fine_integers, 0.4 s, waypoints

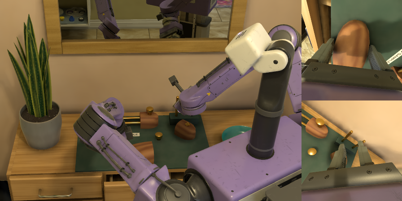R 569 -154 176, 73 -39 -56, 5 -79 61, 32. L 561 90 25, -11 -24 -97, 91 -41 0, 85. Base. Camera -552 724 1173, 68 -45 -58, -53 -85 3
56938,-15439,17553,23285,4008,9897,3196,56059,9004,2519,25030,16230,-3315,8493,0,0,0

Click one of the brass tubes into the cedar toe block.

59994,-16419,14194,23023,-3482,14928,3201,56081,9000,2503,25031,16232,-3317,7493,20,0,0
